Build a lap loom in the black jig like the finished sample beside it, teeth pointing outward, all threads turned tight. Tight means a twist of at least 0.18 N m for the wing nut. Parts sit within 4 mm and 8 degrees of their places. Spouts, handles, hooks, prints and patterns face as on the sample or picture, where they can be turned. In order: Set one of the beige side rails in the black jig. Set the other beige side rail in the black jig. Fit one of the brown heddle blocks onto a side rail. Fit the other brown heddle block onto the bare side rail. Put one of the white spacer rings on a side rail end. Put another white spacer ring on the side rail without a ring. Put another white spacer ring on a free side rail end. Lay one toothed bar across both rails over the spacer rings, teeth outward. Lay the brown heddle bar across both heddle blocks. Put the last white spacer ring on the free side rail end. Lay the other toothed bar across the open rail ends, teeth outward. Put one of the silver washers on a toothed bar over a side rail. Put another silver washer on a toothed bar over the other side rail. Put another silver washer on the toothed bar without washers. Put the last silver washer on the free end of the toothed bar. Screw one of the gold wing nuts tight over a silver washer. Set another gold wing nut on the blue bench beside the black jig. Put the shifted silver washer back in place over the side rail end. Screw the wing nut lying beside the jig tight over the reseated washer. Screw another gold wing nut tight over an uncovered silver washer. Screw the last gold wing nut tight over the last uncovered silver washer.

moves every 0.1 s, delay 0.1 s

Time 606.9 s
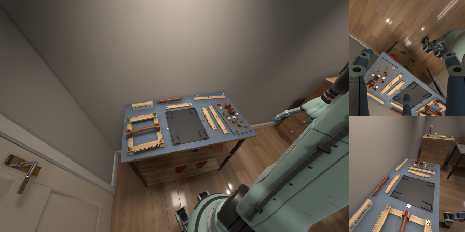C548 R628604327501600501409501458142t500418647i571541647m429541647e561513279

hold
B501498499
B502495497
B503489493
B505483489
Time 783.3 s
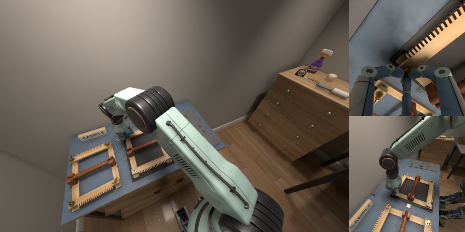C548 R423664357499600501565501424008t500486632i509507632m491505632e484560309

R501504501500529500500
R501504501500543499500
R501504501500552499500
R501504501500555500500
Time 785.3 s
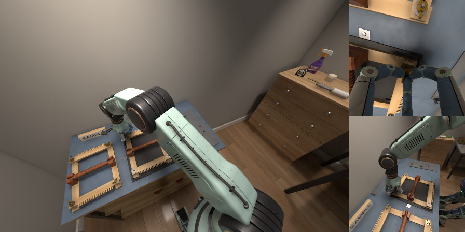C548 R423664357499600501491499600008t500487632i510507632m491506632e483561309

R500504499500556500500
R500504499500555500500
R499504500500555500500
R499504500500556500500
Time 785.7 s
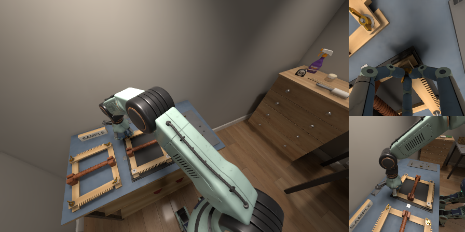C548 R423665357499600501567500574008t500486632i510507632m491506632e483561309

R499504500500556500500
R499504501500557500500
R499504501500556500500
R500504501500556500500
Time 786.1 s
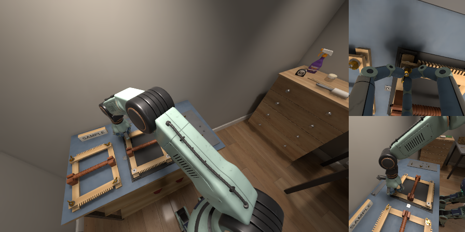C548 R423665357499600501600501501008t500486632i510507632m491506632e483561310

R500504501500543500500
R500504501500522500500
hold
hold
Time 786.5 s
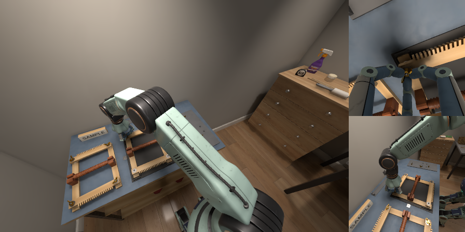C548 R423665357499600501589501454008t500486632i510507632m491506632e483561310

R500504502500499499500t500504498i495497497m505495496
R500504502500498499500t500501499i498499499m502498499
R500504501500497500500t500499500i501500500m499500500
R500504501499495500500t500496500i503501500m497502500
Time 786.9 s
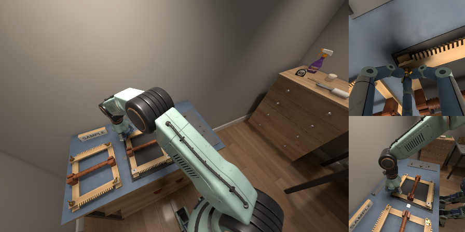C548 R423665357499600501589501455009t500486632i509508631m491506632e483561310

R500503502499488500500t500494500i505503500m495503500
R500503501500478500500t500484502i515507501m485509501
R500500500500465500500t500489501i516507501m484508501
R500499500500454500500t500494500i516505501m490505501
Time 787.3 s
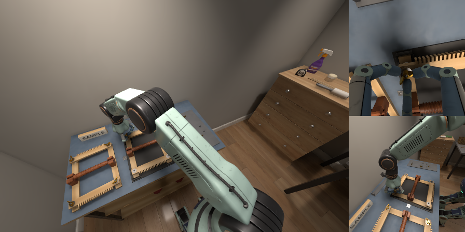C548 R423666357499600501598501479028t500476633i517513632m482511632e483561310

R500500501500448500500i507502501m497501501
R500501500500447500500i500499500
R500500500500447500500i496498500
R500500500500447500500
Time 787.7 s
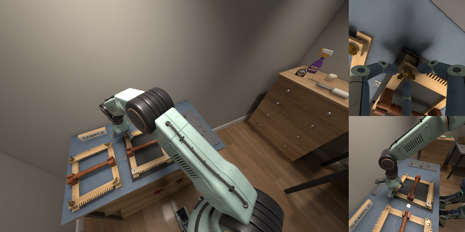C548 R423666357499600501585500553041t500473632i527515632m476514633e483561310

R500500500500447500500
R500500500500446500500
R500500500500446500500
R500500500500446499500
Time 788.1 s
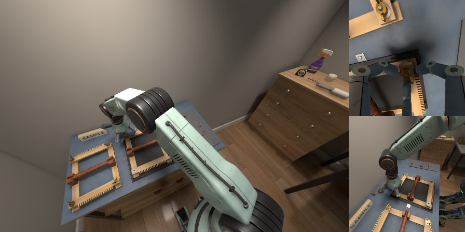C548 R423665357499600501522499598039t500473632i524514632m476514633e483561309

R500500500499447499500
R500500500499447500500
R500501500500447500500
R500500500500447500500
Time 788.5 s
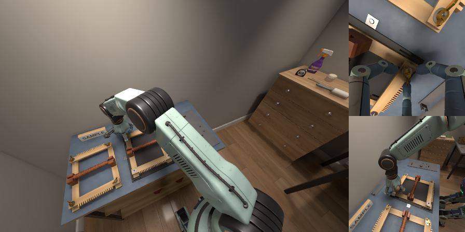C548 R423665357499600501446499584039t500473632i524514632m476514633e483561310

R500500500500447500500
R500500500500446500500
R500500500500447500500
R500500500500447500500
